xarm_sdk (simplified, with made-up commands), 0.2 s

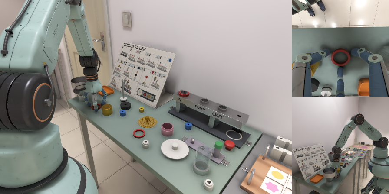R 447 202 15, 1 1 -100, 80 61 1, 63, tips 0 -39 146, 35 20 146, -34 20 147. Base. Camera -219 -378 519, 81 35 -48, 40 -92 0
arm.set_servo_cartesian([447.2, 202.0, 14.5, 179.3, 0.1, 127.2])
arm.set_gripper_position(377)
arm.move_thumb(0.0, -39.3, 146.4)
arm.move_index(34.6, 20.0, 146.5)
arm.move_middle(-33.9, 19.7, 146.5)
base.move(0.0, 0.0, 0.0)

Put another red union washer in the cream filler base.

arm.set_servo_cartesian([447.2, 201.8, 12.4, 179.2, 0.2, 127.2])
arm.set_gripper_position(309)
arm.move_thumb(0.0, -35.3, 146.4)
arm.move_index(25.6, 15.0, 146.5)
arm.move_middle(-29.9, 16.7, 146.5)
base.move(-0.1, 0.1, 0.0)
